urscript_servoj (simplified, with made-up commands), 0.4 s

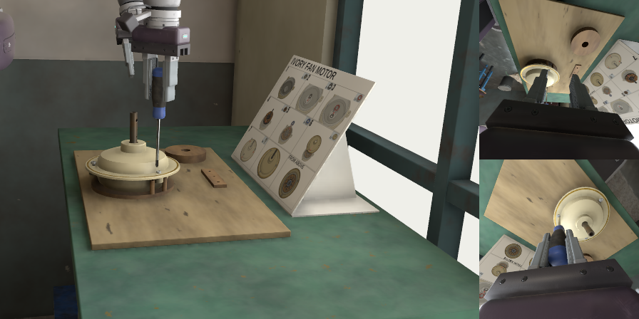R joints -20 20 34 97 0 29 -31, 405 -61 1030, 0 0 -100, -77 64 0, 27. L joints 23 4 73 65 35 50 -139, 418 233 1029, 8 -44 -89, 100 0 9, 42. Torso joints 837. Base. Camera 199 -1208 1238, 29 92 -27, 96 -29 6
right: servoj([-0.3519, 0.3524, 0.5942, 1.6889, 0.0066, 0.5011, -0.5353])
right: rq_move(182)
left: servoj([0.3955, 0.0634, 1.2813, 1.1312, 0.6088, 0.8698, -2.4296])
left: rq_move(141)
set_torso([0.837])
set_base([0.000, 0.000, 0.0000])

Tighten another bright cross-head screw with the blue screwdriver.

right: servoj([-0.3595, 0.3451, 0.5967, 1.6934, 0.0108, 0.4994, -1.4290])
right: rq_move(255)
